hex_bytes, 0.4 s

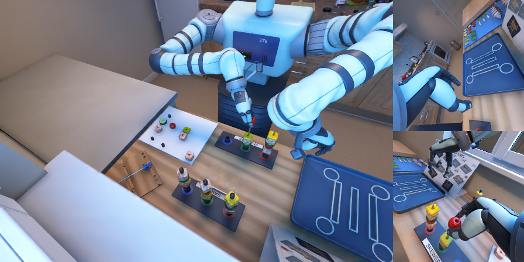R 150 461 416, 41 91 -7, -17 0 -98, 14, tips 13 20 105, 13 56 106, 5 37 56. L 266 434 261, 0 100 4, -100 0 -4, 27, tips 13 -12 105, 12 -66 105, 5 -36 62. Base. Camera 634, -6 77 64, 100 8 0

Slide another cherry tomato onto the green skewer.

75280E989800800800FFF800800800800800800800800800800800800800800800AA1800800800800800800800800800800800800
